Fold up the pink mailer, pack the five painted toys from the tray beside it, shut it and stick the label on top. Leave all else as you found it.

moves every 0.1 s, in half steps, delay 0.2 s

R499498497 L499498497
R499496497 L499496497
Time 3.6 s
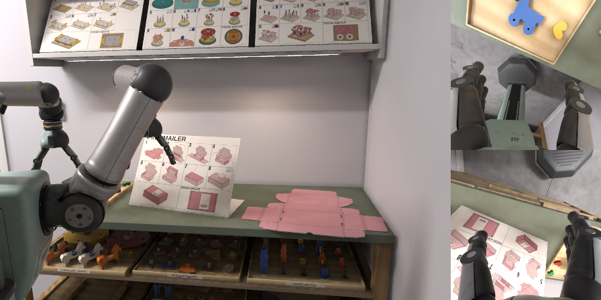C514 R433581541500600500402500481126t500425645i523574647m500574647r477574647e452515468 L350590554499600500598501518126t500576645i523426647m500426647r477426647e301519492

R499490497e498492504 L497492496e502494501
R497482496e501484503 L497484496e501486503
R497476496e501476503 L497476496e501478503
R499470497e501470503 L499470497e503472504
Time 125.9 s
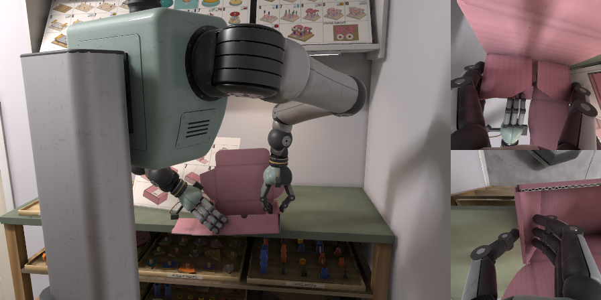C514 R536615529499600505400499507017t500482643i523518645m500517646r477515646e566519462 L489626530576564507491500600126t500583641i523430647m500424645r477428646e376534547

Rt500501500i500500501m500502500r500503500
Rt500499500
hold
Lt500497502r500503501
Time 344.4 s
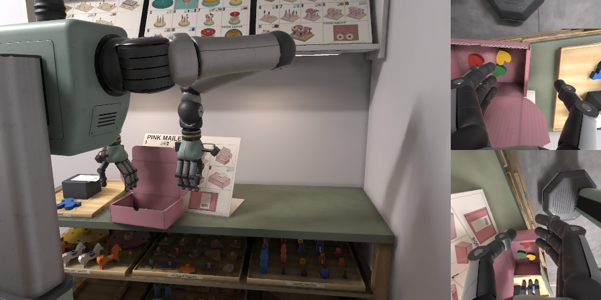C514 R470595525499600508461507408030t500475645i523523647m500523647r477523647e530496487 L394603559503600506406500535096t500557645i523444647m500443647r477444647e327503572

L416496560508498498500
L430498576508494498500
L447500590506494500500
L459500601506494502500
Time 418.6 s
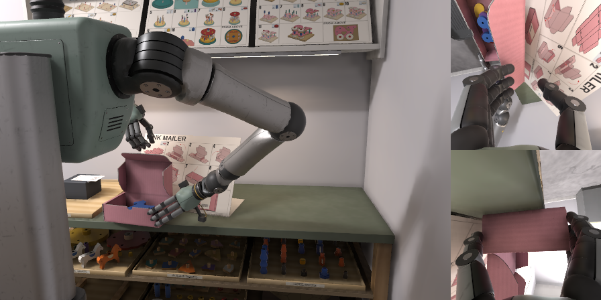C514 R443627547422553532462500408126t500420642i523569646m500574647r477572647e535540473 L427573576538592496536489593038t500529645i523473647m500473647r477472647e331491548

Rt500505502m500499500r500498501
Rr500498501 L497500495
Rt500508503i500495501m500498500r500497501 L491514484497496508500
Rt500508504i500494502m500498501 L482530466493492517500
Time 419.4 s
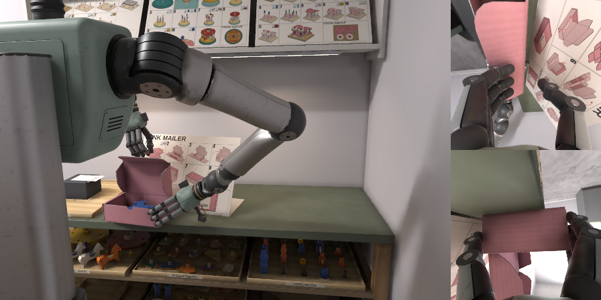C514 R443627547422553532462500408126t500419642i523569647m500573647r477572647e535540473 L424580569527596493533498594038t500529645i523474646m500473647r477472647e336493549

Rt500506502 L478552451521500494500
Rt500504502i500496501m500501500r500498501 L477548449533500488500i500500501
Ri500497501r500499501 L484528463526500491500
Rt500503502i500498501 Lt500500499
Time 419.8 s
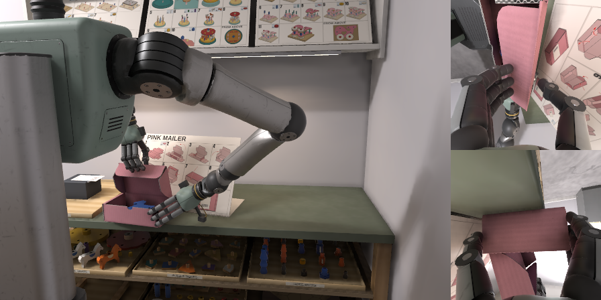C514 R443627547422553532462500408126t500419642i523569647m500573647r477572647e535540473 L420591560526596503532488594038t500529645i523471646m500473647r477472647e329499549

Li500503500
Rt500505503 L500502500500500498500
Rt500508503i500496501m500498501r500496501
Rt500511505i500494502m500496502r500494502 L500502498i500504500
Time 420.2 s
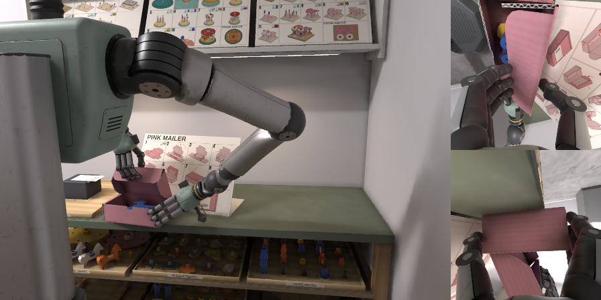C514 R443627547422553532462500408126t500419642i523570647m500574646r477573647e534540473 L419593557529595511532480593039t500530645i523470647m500473647r477472647e328499548

Rt500512505i500493502m500495502r500493502 L496520489516500493500t500498500
Rt500510504r500494502 L492542476535500488500i500505500e480534496
Rr500495502 L489550472541500485500t500499500i500503500e479546494
Rt500510504i500495501m500498500 L492546476539500485500t500496499i500504499m500502499r500502499
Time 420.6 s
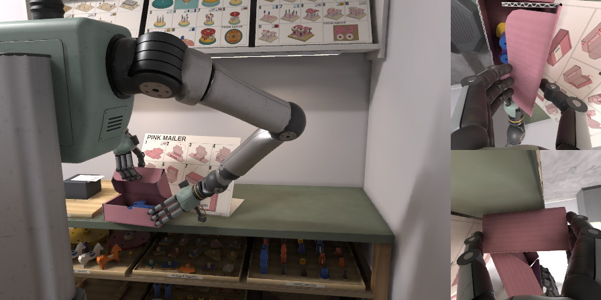C514 R443626547422553533461500408126t500420643i523569647m500572647r477571647e535539473 L419596555531593518531472591040t500530645i523470647m500473647r477472647e326503548

Rm500499500r500498501 L493542482535500486500t500495499m500503499r500503499
Rt500510504i500496501m500501500 L494534487531500487500i500505499
Rt500509504i500497501 L495530485524500492500m500504500
Rt500508504 L495526485518500493500i500506499
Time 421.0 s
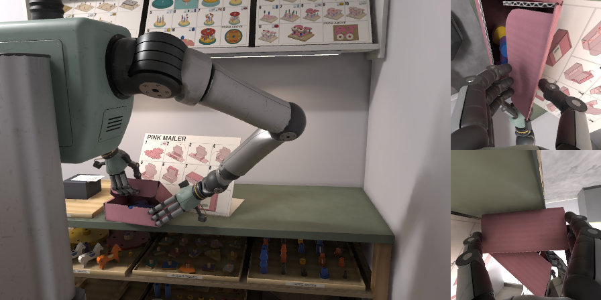C514 R444627547422553533461500408126t500419642i523568647m500571647r477571647e535540473 L417606550541580543527444578038t500528644i523469646m500472646r477475646e321515546

Rm500499501r500498501 L493524484511500496500
Rt500510505m500498501 L491524480507500497500
Rt500512505i500496501m500497501r500497501 L490524476
Rt500514505i500495501m500496501r500495501 L489526472502500498500t500495499r500502500e488532488
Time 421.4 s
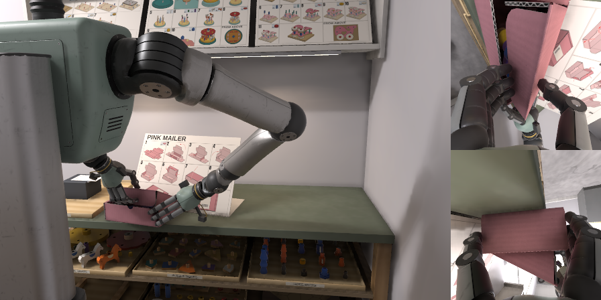C514 R444626547422553533461500408126t500418642i523568647m500572648r477571647e535540473 L416611546543575550525437573036t500528644i523473646m500475646r477475646e318521544

Rt500515506i500494501m500496501r500494502 L490530476t500496499i500495502r500501500e483542483
Rt500513505 L491536482t500497499i500489504e487544481
Rt500511505i500496501m500498501 L492540488i500485505m500499500r500499500e491542482
Rt500510504i500497501m500499500r500495502 L493546493t500496499e493542482
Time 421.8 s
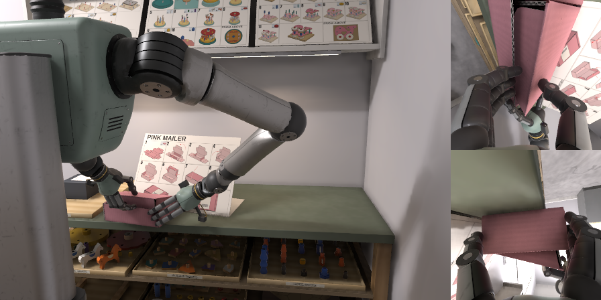C514 R443626547422553533461501408126t500419642i523567647m500571648r477572647e535540473 L415615542543574551525435572037t500531645i523492639m500476646r477476646e316528541

Rt500509504i500498501r500496501 L492540497e496530487
L492532501
Rt500509504m500501500 L493530503t500488499i500473513m500501500r500501500
Rr500497501
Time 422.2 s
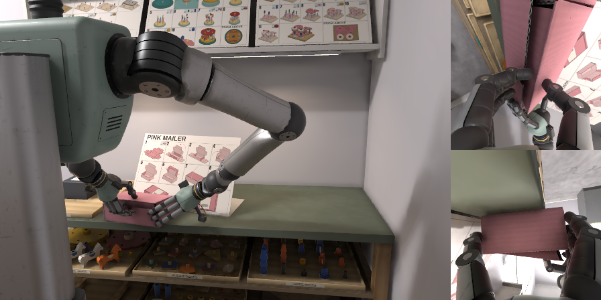C514 R443626546422553533461501408126t500418642i523568647m500570648r477571647e534540473 L414618541543574552524435572044t500536645i523501633m500475646r477475646e314533539

Rt500508504i500498500 L493526503t500489499i500480510
Rm500499500 L495510505t500495500i500491506
Rt500510504 L497488508t500500499i500499500m500499500r500499500
L497484508t500501500m500498500r500498500
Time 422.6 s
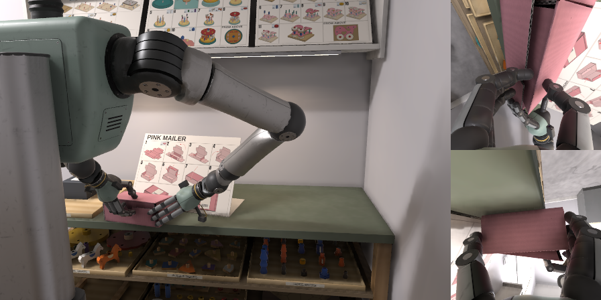C514 R443626547422553533461501408126t500418642i523568647m500572648r477571647e534540473 L414618541543574552524435572043t500536645i523501633m500476646r477476646e314533539

L496492501t500502500i500501499
Rt500507503i500498501r500498501 L497500495t500502500m500498500r500498500
Rt500506503 L497504493t500503500i500493504m500495500r500495500
Rt500505503i500498501m500501500r500499501 L498506491t500507500i500483508m500491500r500490500
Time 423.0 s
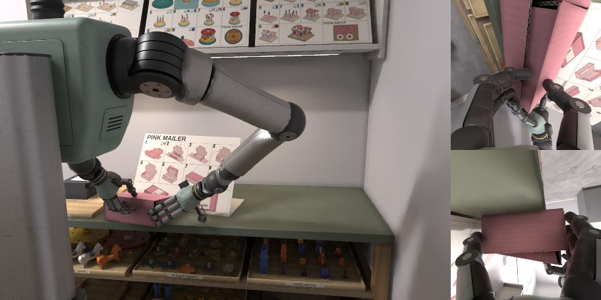C514 R443627547422553533461500408126t500419642i523569647m500571647r477572647e535540473 L414616541543574551525436572046t500538645i523499633m500474646r477474646e312532538

Rt500504502i500498500 L498506491t500510499i500472510m500488500r500488500
Rt500506503r500497501 Lt500509499i500470509
Rt500509504i500497501m500499501r500495502 L498504498t500504500i500473507r500495501
Rt500510504i500496501m500497501r500494502 L498506498t500499500i500486503
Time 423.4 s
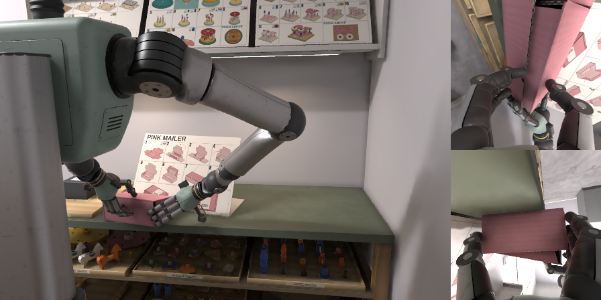C514 R443627546422553533461500408126t500419642i523569647m500572647r477573647e534540473 L413617540543574551525436573062t500545645i523481642m500465646r477465646e313533538

Rt500512505i500493502m500495501r500493502 L497514495t500497500
Rr500492502 L497518495t500496500
Rt500510504 L497520495t500496500i500499500e505514497
Rt500509504i500494501m500498500r500494501 L497516495t500495500e498518491
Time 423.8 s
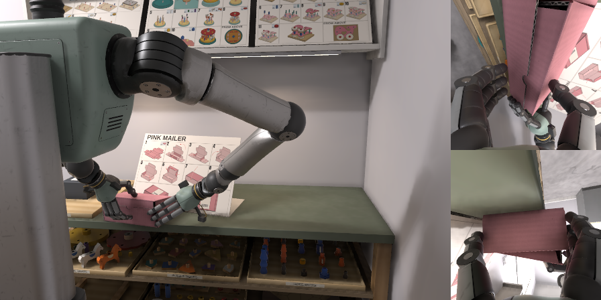C514 R443627547422553533462500408126t500420643i523569647m500571648r477572647e534539473 L413619540543574551525436573068t500547645i523462647m500461646r477461647e314534538

Rt500508504r500496501 L497514495e494520489
Rt500507503i500495501m500499500 L497510495e496514491
Rt500506503i500496501r500497501 Lt500495500
Rm500500501
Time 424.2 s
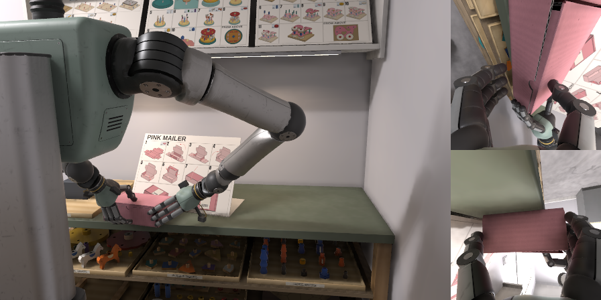C514 R443627547422553533462500408126t500419642i523568646m500570647r477571647e534540473 L413622539543574551525436572067t500546645i523461647m500461646r477461647e313537536

Rt500505503i500497501r500497501 Lt500494501
hold
L499506496t500493501
Rt500507503i500496501m500498500 L499510496e496514491
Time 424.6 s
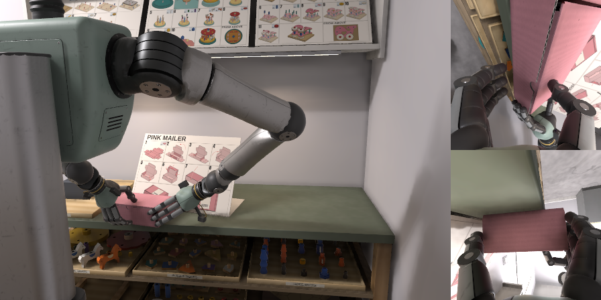C514 R443627547422553533462500408126t500419643i523569646m500571647r477571646e534539473 L413623539543574551525436572066t500545645i523461647m500461646r477461647e313537536

Rt500508503i500495501m500497500r500496501 L497510495t500494500e492518488
L497508493e492516488
Rt500506502 L497508493t500495499e496512491
Ri500496501m500499500 L497506495
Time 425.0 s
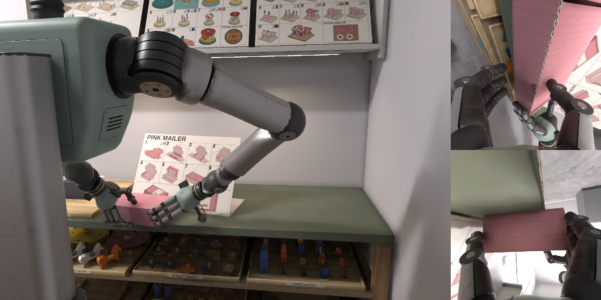C514 R443627547422553533462500408126t500420643i523568646m500571647r477571646e535540473 L413624539544574551525435572065t500544646i523461647m500461646r477461647e312540535

Rt500505502r500497501
Ri500497501 Lt500493499
Rt500504502m500500501r500498501
Rt500502501i500499500m500500501r500499500 Lt500492500
Rt500499500i500499500m500499500r500499500
Ri500501500m500500499r500501500 Lt500492500
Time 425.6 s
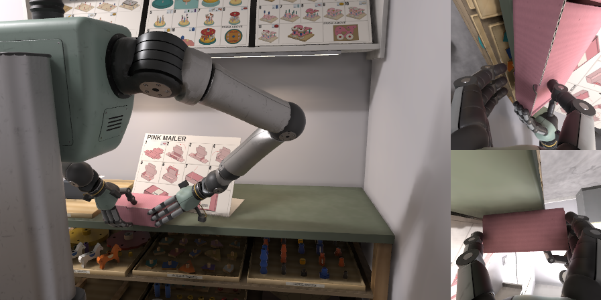C514 R443627547422553532462500408126t500418642i523569646m500571647r477572646e534540473 L413624539544574551525435572066t500545645i523461647m500461646r477461647e312540534

hold
Rt500499499i500501500m500502500r500502500
Rt500498498i500502500m500503500r500502500 Lt500492500
Rt500496497i500507500m500507498r500506498
Rt500494496i500512496m500509496r500508496 Lt500491500
Rt500493495i500513494m500511494r500510494
Rt500492494i500512492m500511492r500511493
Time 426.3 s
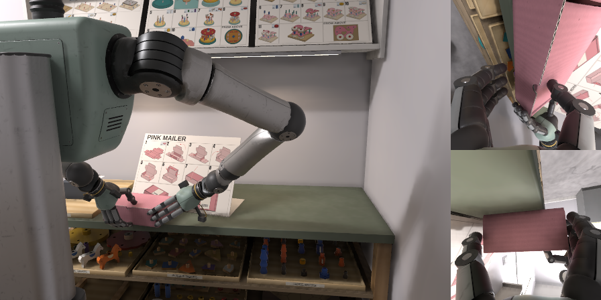C514 R443627547422553532462500408126t500416640i523575645m500576646r477577645e534539473 L413624539544574551525435572065t500544645i523461647m500461646r477461647e312540534

Rt500491493i500511492m500511492r500511492
Rt500494495
Rt500498498
Lt500491500
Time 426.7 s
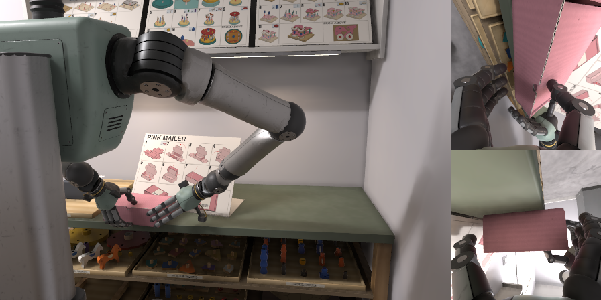C514 R443627547422553532462500408126t500407633i523590636m500590636r477590636e534540473 L413624539544574551525435572065t500544645i523461647m500461646r477461647e312540534

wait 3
R500498498
R520486493500498500500
R545470486500494500500
R560462483500492500500
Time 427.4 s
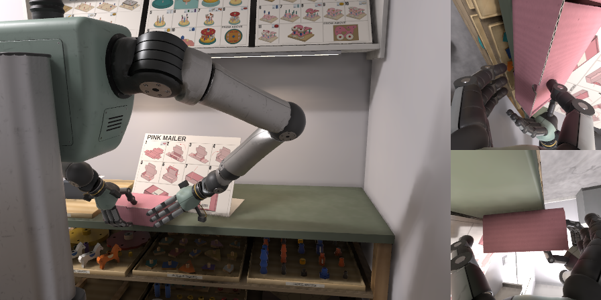C514 R444626546422553532462500407126t500407633i523592635m500592635r477592635e535538472 L413624539544574551525435572065t500544645i523461647m500461646r477461647e312540534

R558460482500492500500
R547458488496494489500
R536454494491498474500 Lt500491499
R527450497486500463500
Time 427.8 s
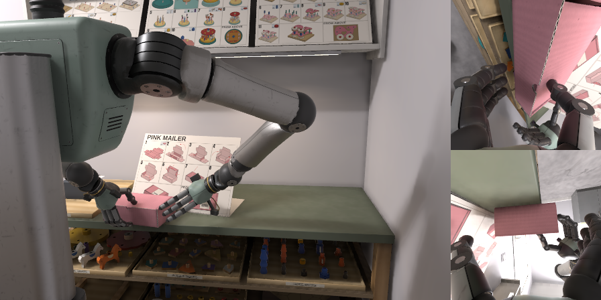C514 R458617543422556527467500406126t500407633i523592635m500592635r477592635e541530467 L413624539544574552525435572065t500544645i523461647m500461646r477461647e312540534

R525450496485500459500e503436529
R523448498484498456500
R520448500486498457500
R514464501489500470500 Lt500491500
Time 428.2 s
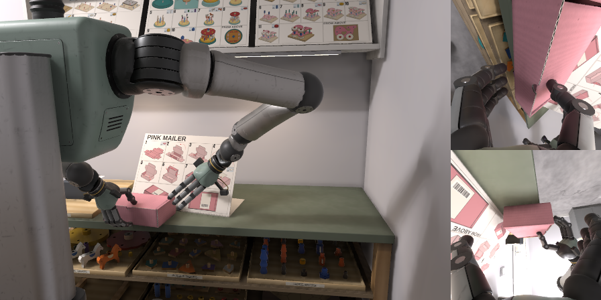C514 R464608542439576522467500406126t500407633i523592635m500592635r477592635e543516470 L413624539544574552524435572065t500544645i523461647m500461646r477461647e312540534

hold
hold
hold
R498498498
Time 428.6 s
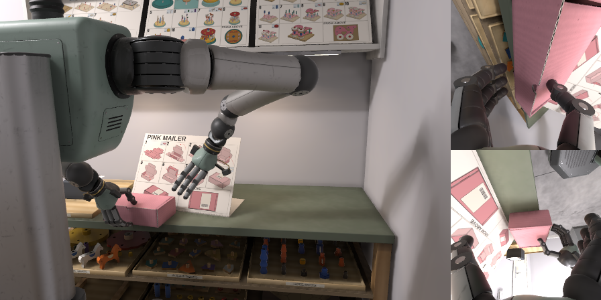C514 R466603542453587516467500406126t500407633i523592635m500592635r477592635e542511474 L413624539544574551525435572065t500544645i523461647m500461646r477461647e312540534

Rt500502502i500498501m500498501r500498502
Rt500507506i500493505m500493505r500493506
Rt500513509i500487509m500487509r500487509
Rt500515510i500485510m500485510r500484510
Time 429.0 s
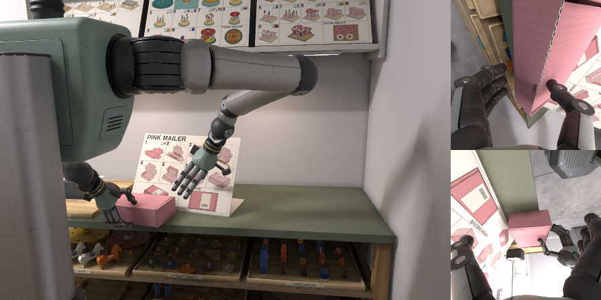C514 R466603542453587516467500405126t500408634i523590636m500590637r477590636e542511474 L413624539544574551525435572065t500544645i523461647m500461646r477461647e312540534

Rt500513507i500488507m500488507
Rt500508505
hold
hold
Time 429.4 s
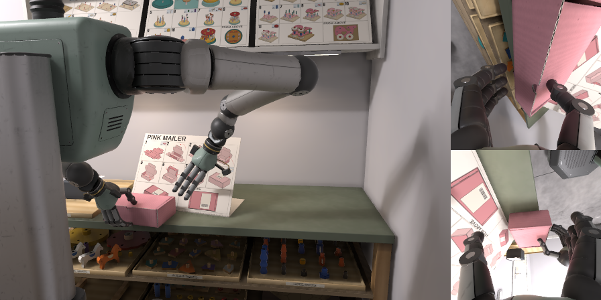C514 R466603542453587516467500405126t500423644i523575646m500575646r477575646e542511474 L413624539544574552525435572065t500544645i523461647m500461646r477461647e312540534

R496478511493500482500t500503501i500497501m500498501r500498501 L497496493t500493500i500497500m500498500r500498500
R493458527486500463500t500506500i500494500m500495500r500495500 L497486495t500496500i500496500m500496500r500496500
R490448535486500455500t500508500i500491500m500492500r500491500 L496480497t500498500i500496500
R490454531488500457500t500510500i500490500m500490500r500490500 L494472499t500504500
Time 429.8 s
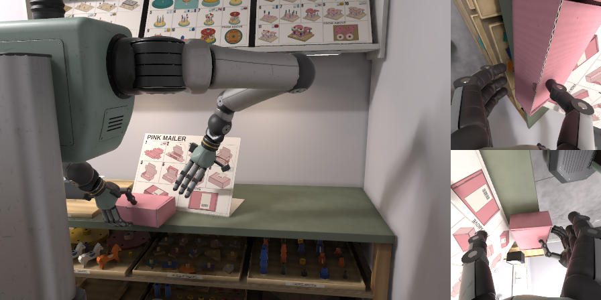C514 R466598546468594511468500405125t500428645i523570647m500571647r477571647e537507483 L413622539543574551525436572063t500540645i523459647m500459646r477459647e311540534

R495468517491500472500t500510500i500490500m500490500r500490500 L497454495t500506500
R499488504t500508499i500490500m500489500r500490500 L499444494498498500500t500505500
R503498496t500507499i500489500m500489500r500489500 L499448496494492499500t500502500
Rt500506499i500489500m500489500r500489500 L496458501491486496500
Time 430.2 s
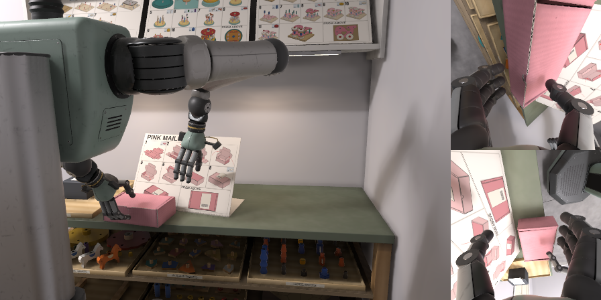C514 R465593550484599505467500405104t500438646i523559647m500559647r477559647e527499495 L412614539543574551524436573069t500544645i523457647m500458646r477458647e307537533

Rt500507500i500488500m500489500r500489500 L488464508487480496500e505502505
Rt500507500i500488500m500489500r500489500 L481472513483476495500e525494519
Rt500508500i500488500m500489500r500488500 L476474518481470494500e533492522
Rt500509500i500489500m500488500r500488500 L474474520477466494500
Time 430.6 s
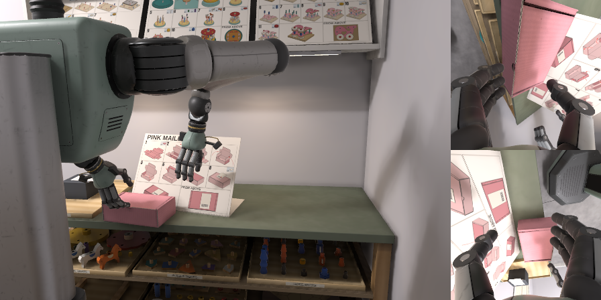C514 R466593549484599505467500405084t500444645i523545646m500546647r477546647e527499495 L410605541540577549511443581069t500544645i523457647m500458646r477458647e307537534

Rt500510500i500489500m500488500r500488500 L474470520475462493500
Rt500510500i500488500m500488500r500489500 L471466523471456493500e524446533
Rt500510500i500488500m500488500r500488500 L471462525471454491500e512420533
Rt500510500i500488500m500488500r500488500 L471466525471456491500e498414520
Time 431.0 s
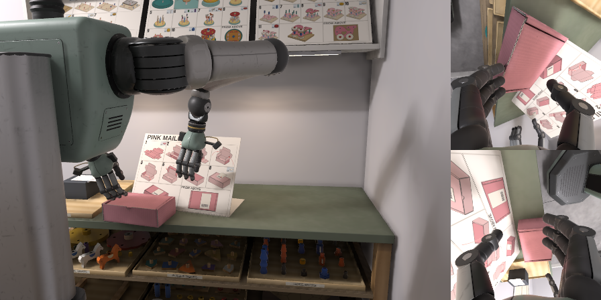C514 R466593549484599505468500405060t500454645i523532647m500532647r477532647e527499495 L404599546532584544483459590069t500544645i523457647m500458646r477458647e312530538

Rt500511500i500488500m500488500r500488500 L473468526469456490500e486424510
Rt500512500i500488500m500488500r500488500 L468472539473456493500e484438501
Rt500512500i500495500m500494500r500494500 L460482564478458500500e486446499
Rt500512500i500495500m500494500r500494500 L454492585481458505500e494456501
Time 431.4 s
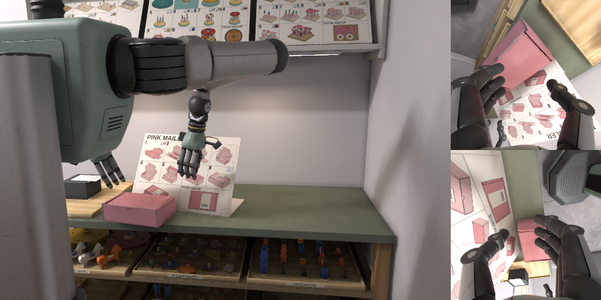C514 R466593549484599505468500405035t500466645i523518647m500518647r477518647e527499495 L398592553525590535451480585069t500544645i523457647m500458646r477458647e309514541

Rt500512500i500497500 L454498593482460507500e507460505
Rt500513500i500497500 L454502593482462509500e518468511
Rt500503499m500497499r500497499e500502502 L454502595484460509500e528466513
Rt500511496i500493498m500493498r500493498 L454502593484460507500e538476517
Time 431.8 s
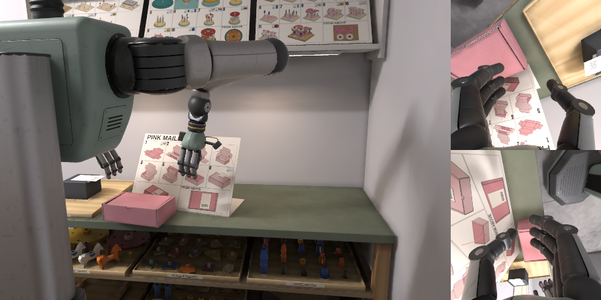C514 R466593550484599505467500405016t500479645i523513647m500513647r477513647e527499495 L387592573511596527428489568069t500544645i523457647m500458646r477458647e310505542

Rt500503500i500499500m500500499r500499500 L454498595484462507500e541482518
Rt500504500i500501500m500501500r500501500e495496505 L453502593484462507500e555480520
Ri500501500m500501500r500501500 L452502597484460509500e579472527
Rt500509496i500495498m500495498r500495498 L455502591486462510500e593480527
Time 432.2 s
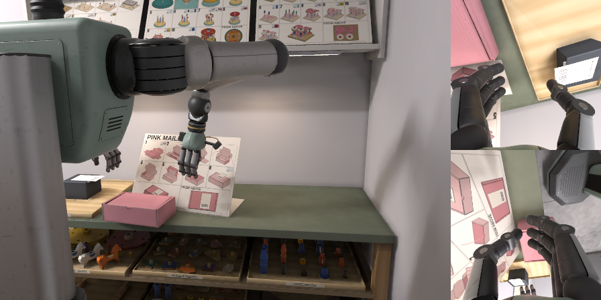C514 R466593549484599505467500405008t500485644i523510646m500510646r477510646e527499495 L377593594499599515411492545069t500544645i523457647m500458646r477458647e318499545

Rt500501500i500501500m500501500r500501500 L461500582488466508500e592488521
Rt500499501i500502501m500502501 L462500574491470506500e602504519
L474494552495480505500e581510513
Rr500502501 L491496517e538508505
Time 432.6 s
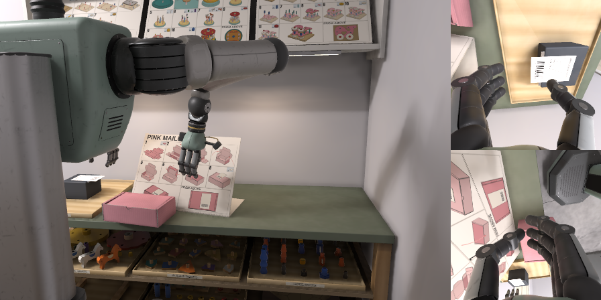C514 R466593550484599505468500405004t500488644i523510646m500510646r477510646e527499495 L368593612491600503403490521069t500544645i523457647m500458646r477458647e338496550

Le518502501
hold
hold
hold
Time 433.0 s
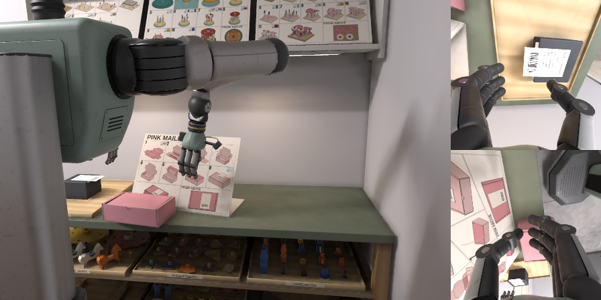C514 R466593549484599506468500405007t500487645i523511647m500511646r477512647e527499495 L367593615490599502402489518069t500544645i523457647m500458646r477458647e342496550

hold
hold
R500500498
L497500493
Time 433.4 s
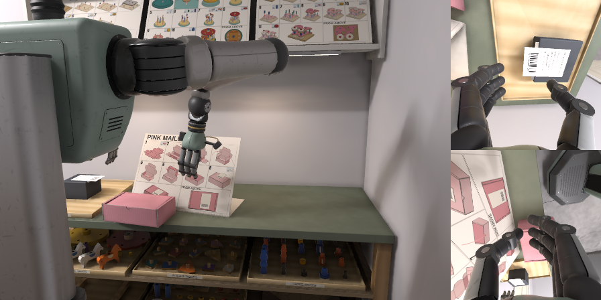C514 R466593550484599505467500405007t500487645i523511647m500511646r477512647e527499495 L367593615489599502402489518069t500544645i523457647m500458646r477458647e342496550

hold
L499498496
hold
L498504498499500504500t500498500i500503500m500503500r500502500
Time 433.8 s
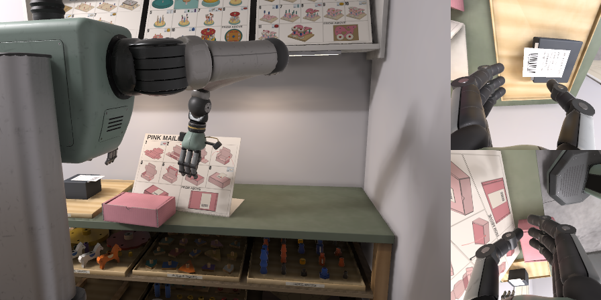C514 R466593550484599505467500405007t500487645i523511647m500511646r477512647e527499495 L366593615489599502402489518069t500544645i523457647m500458646r477458647e341496550

L491520494503500517500t500495500i500502500
L487536492507500530500t500499500i500501500m500501500r500500499
L487542492506500536500t500498500i500502500m500502500r500502500
L487542494506500534500t500489499i500506500m500506500r500506500
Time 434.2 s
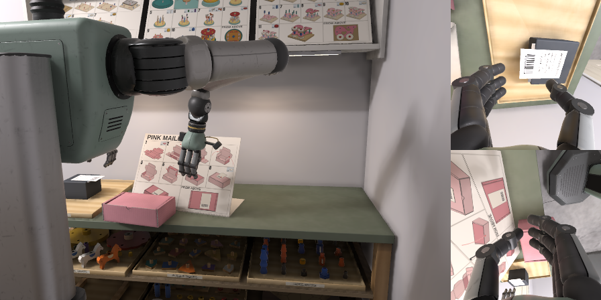C514 R466593550484599505467500405007t500487645i523511647m500511646r477512647e527499495 L365598614478597504404477517065t500542645i523459647m500460646r477459647e347499551

L491544496506502525500t500499500i500501500m500501500r500501500
L489548496505502517500i500501500r500501500
L484540497502500511500i500499500r500499500
L478526500501500504500
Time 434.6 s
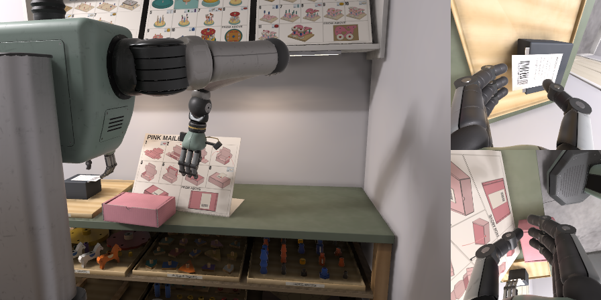C514 R466593550484599505467500405007t500487645i523511647m500511646r477512647e527499495 L361609614458591507411458516060t500539645i523461647m500462646r477461647e360509550

L473510501
L474500499
L484498497
hold
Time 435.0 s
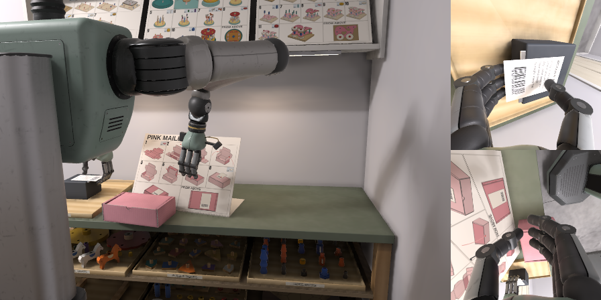C514 R466593550484599505468500405007t500487645i523511647m500511646r477512647e527499495 L357612615457590508411457516062t500540645i523461647m500461646r477461647e359512550

L499498496
hold
hold
hold
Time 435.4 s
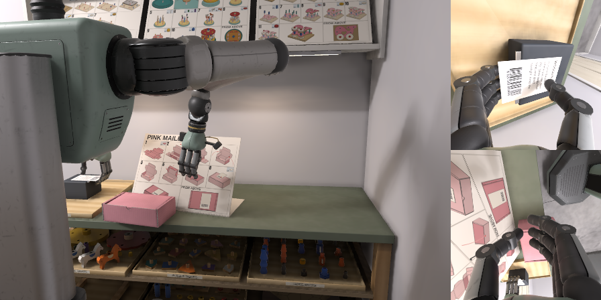C514 R466593550484599505467500405007t500487645i523511647m500511646r477512647e527499495 L357612615457590508411457516062t500540645i523461647m500461646r477461647e358512550

L497496495
hold
L497496495
hold
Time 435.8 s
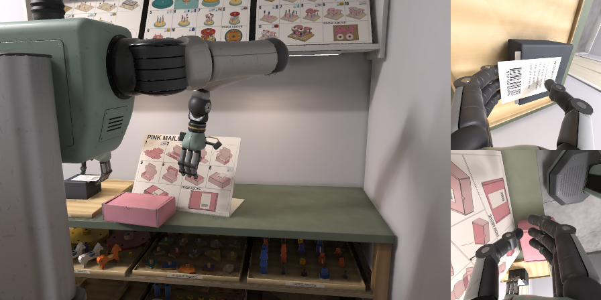C514 R466593550484599505467500405007t500487645i523511647m500511646r477512647e527499495 L356612615457590508411457516062t500540645i523461647m500461646r477461647e358512550

hold
L501498494t500499500i500501500m500501500r500501500
L503496494t500496500i500504500m500504500r500504500
L503496494t500495500i500505500m500505500r500505500
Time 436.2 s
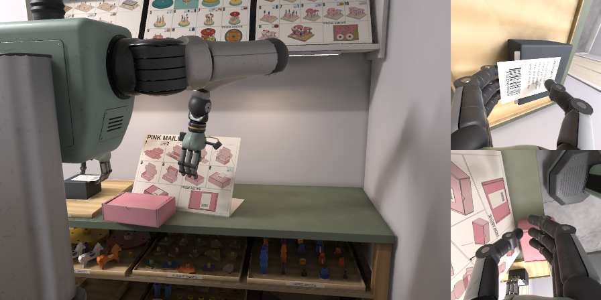C514 R466593550484599505467500405007t500487645i523511647m500511646r477512647e527499495 L357612615457590508411457516062t500540645i523461647m500461646r477461647e358512550

L503496494t500495500i500505500m500505500r500505500
L503496494t500495500i500505500m500505500r500505500
L503494496t500495500i500505500m500505500r500505500
L505496497t500495500i500505500m500505500r500505500
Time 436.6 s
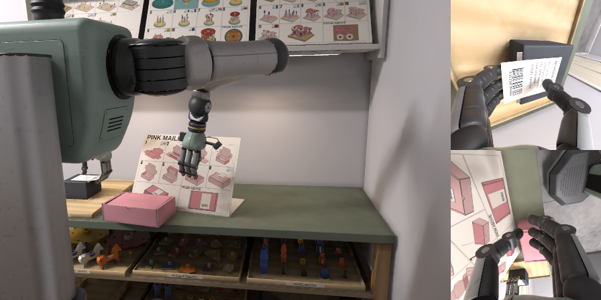C514 R466593550484599505467500405007t500487645i523511647m500511646r477512647e527499495 L358611615457590508411457516050t500535645i523467647m500467646r477467647e358511550

L505496495t500495500i500505500m500505500r500505500
L503496492t500495500i500505500m500505500r500505500
L503496494t500495500i500505500m500505500r500505500
L503496496t500495500i500505500m500505500r500505500
